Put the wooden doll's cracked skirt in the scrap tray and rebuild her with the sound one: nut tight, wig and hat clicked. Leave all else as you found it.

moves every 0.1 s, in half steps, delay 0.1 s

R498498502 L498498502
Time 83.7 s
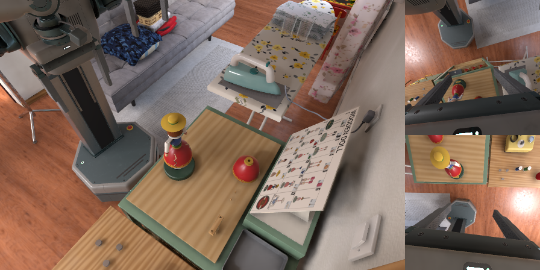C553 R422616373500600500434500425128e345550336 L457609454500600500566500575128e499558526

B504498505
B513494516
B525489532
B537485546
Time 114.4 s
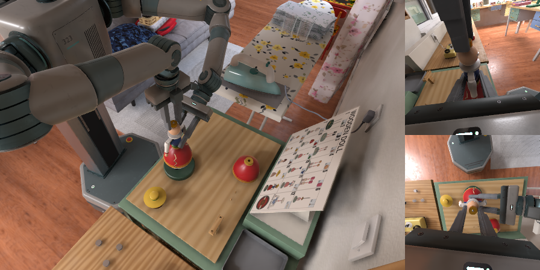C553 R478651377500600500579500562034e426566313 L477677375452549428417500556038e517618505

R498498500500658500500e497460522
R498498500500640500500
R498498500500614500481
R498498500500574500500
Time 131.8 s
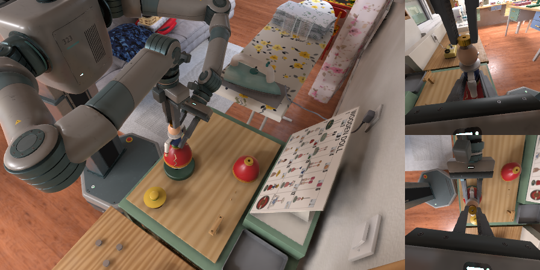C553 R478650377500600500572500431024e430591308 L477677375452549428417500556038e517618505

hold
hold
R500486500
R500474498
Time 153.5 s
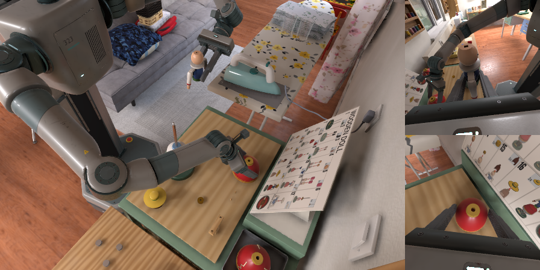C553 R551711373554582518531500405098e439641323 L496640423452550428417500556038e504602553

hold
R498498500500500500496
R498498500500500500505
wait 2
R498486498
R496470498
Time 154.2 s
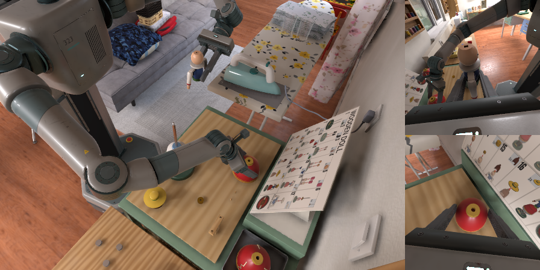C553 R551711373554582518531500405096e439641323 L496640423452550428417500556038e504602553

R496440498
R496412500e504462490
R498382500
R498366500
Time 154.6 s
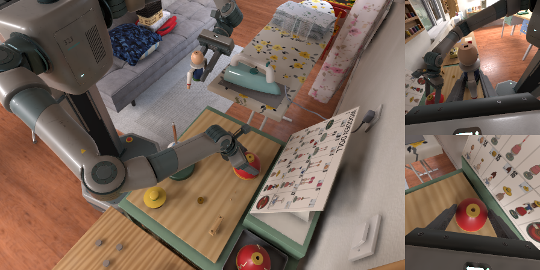C553 R551702373554582518531500405096e439637321 L497640423452550428417500556038e504602553

R498356500
R498352500
R496350500
R494350500
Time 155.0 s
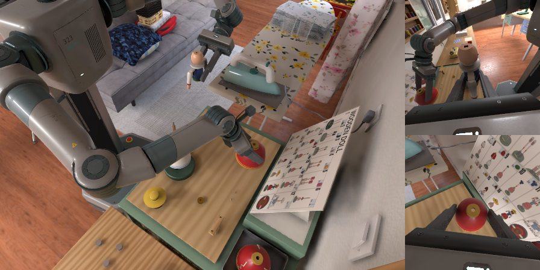C553 R551683373554582518531500405096e440626319 L497640423452550428417500556038e504601553

R488350501
R478352501500498500500
R460358502500496500500
R442366503500494500500
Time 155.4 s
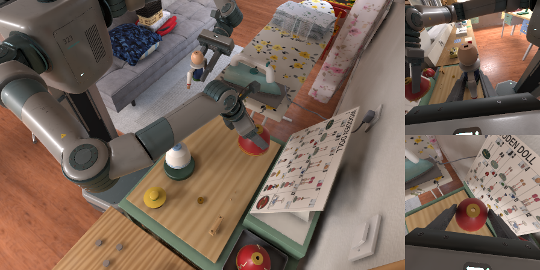C553 R549657373554582518531500405096e441613317 L497640423452550428417500556038e504601553

R418382506500490500500
R398398507500488500500
R378422510500486502500
R364444510500486502500
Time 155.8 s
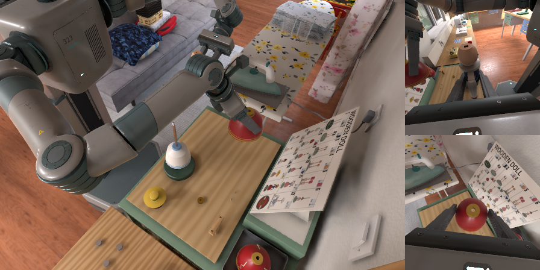C553 R540640374554582520535500406096e436603311 L497640423452550428417500556038e504601553

R356466511500484502500
R350482511502482502500
R348492511502482502500
R346498513502482502500
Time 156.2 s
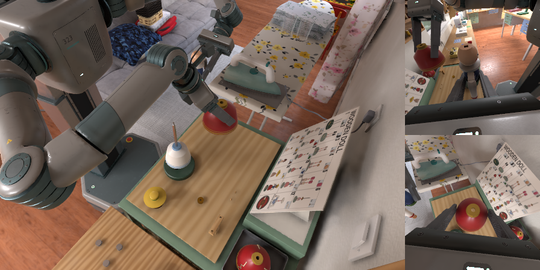C553 R515633376552582525543500410096e424600302 L496640423452550428417500556038e504601553

R348502513500482502500
R352508513500484502500
R368528510500486502500
R392552509500488502500
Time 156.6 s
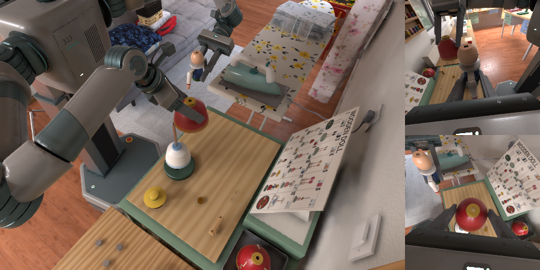C553 R492633377550582529551499414096e411601294 L496640423452550428417500556038e504601553

R426578507
R456592506500494502500
R478582503e480544493
R490562502
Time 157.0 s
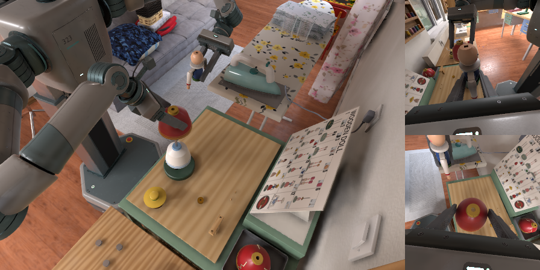C553 R481643378548582531555500416096e402607290 L496640423452550428417500556038e504601553

R494536500
hold
hold
hold
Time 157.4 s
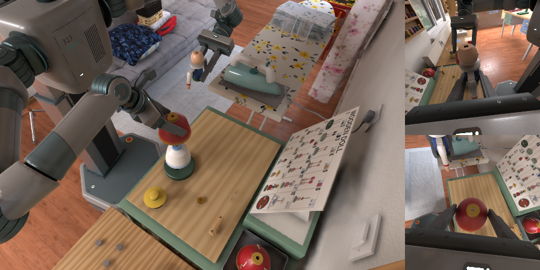C553 R480651378547582531555500417096e400611289 L496640423452550428417500556038e504601553

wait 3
R498506502
R500514502
R500524502
R500526500
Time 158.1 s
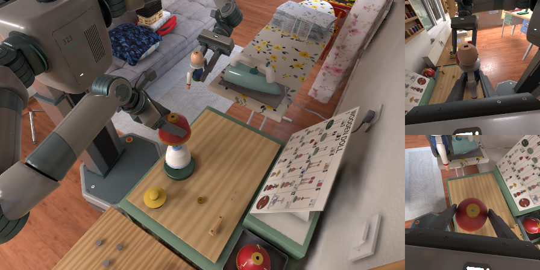C553 R480652378547582531555500417096e400611290 L496640423452550428417500556038e504601553

R498528500
R496530500
R496534500
R496540500
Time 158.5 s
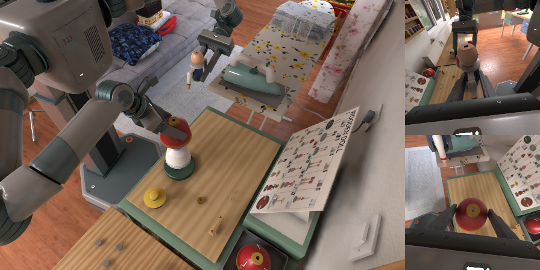C553 R481657378547582531555500417096e400614290 L496640423452550428417500556038e504601553

R498558500
R498574500
R498588502
R498592500
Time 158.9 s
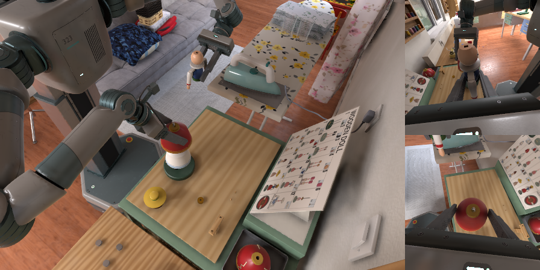C553 R481665378547582531555500417096e399620290 L496640423452550428417500556038e504601553

R498594500
R498590500
R496578500
R496560502
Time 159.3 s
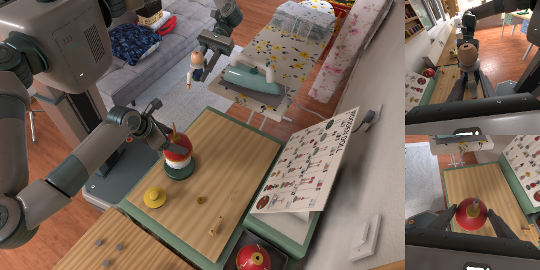C553 R481680378547582531555500417096e396629291 L496640423452550428417500556038e504601553

R496540500
R498526502
R498512500
hold
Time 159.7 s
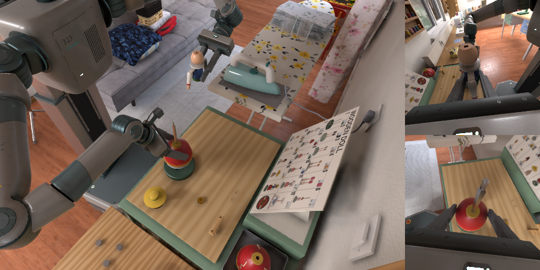C553 R481688378547582531555500417096e395634292 L496640423452550428417500556038e504601553

hold
hold
hold
R498500500
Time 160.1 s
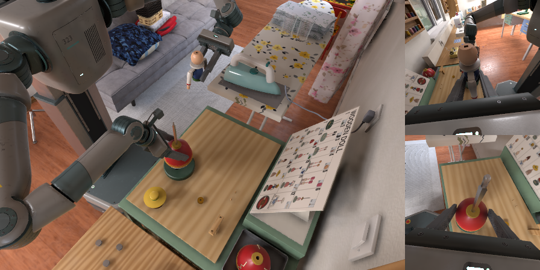C553 R481689378547582531555500417096e395634292 L496640423452550428417500556038e504601553

hold
hold
R498502502500500500518
hold
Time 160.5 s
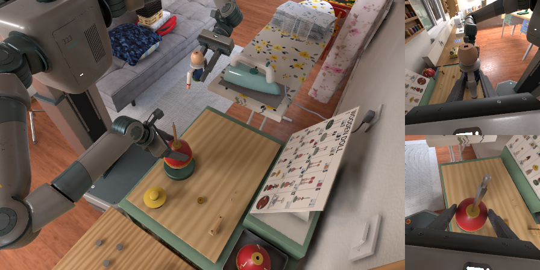C553 R481689378547582531555500417096e395634292 L496640423452550428417500556038e504601553

hold
hold
R496492498
R490480494
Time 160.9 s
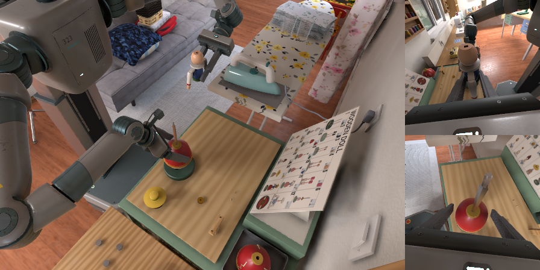C553 R481690379547582531555500417114e395635292 L496640423452550428417500556038e504601553

R477460485e479466483
R461434476
R448414462500502500497
R440398451500504502500
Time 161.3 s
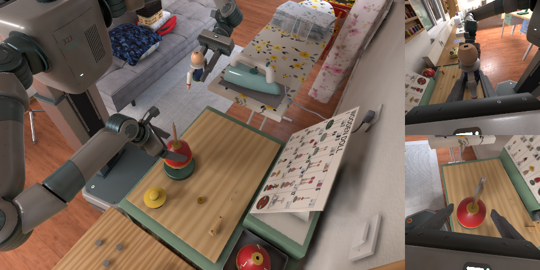C553 R478685377547582531555500417114e392631290 L496640423452550428417500556038e504601553

R447408430498508506496 L496498498
R466430410497516512500 L494498490
R489466390493526518496 L489500478
R510496375491534522500 L482500461
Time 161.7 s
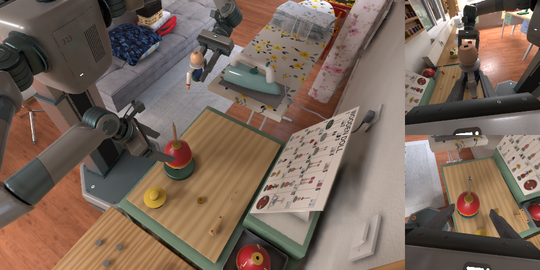C553 R470670365546584528550501414103e381620285 L496640422452550428417500556038e504601552

R526522373489540527496 L475500441
R538536376487540531500 L466500421
R553550395488538535496e571498513 L457500404e536486414
R568564419488534537500e607504525 L451500388e539482398
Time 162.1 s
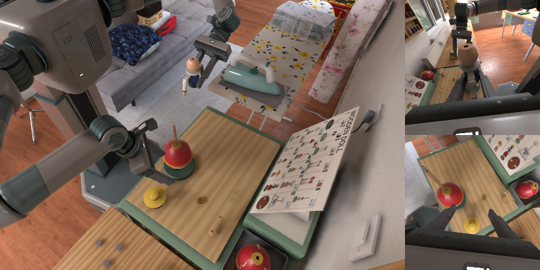C553 R474673345538592514531502405095e380617285 L492641412452550428417500556038e507601546

R584576448488528539496 L446500380e539478384
R595586478488522541500 L444500376e534476376
R598596499490516541496 L446500380
R595606514490512539500 L451498390498498500500
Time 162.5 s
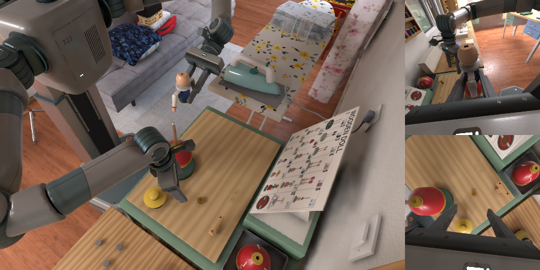C553 R487685336518598505516502401087e398618289 L485641393451550429417500556038e514597529

R579612518491508530496 L458498408
R557618517493506522500 L466500425
R533606512495504512496 L476504447
R516584507 L482508467
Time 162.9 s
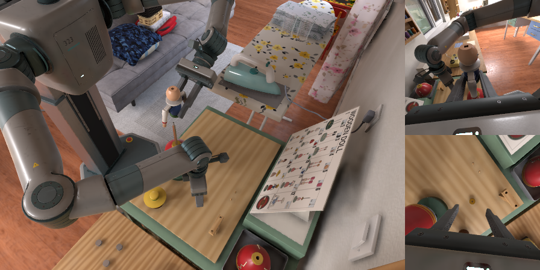C553 R500703338501600501512501401079e420625301 L479642379452550428417500556038e517594512

R506556504498500500496 L489510484
hold
R498512504500498500496
hold
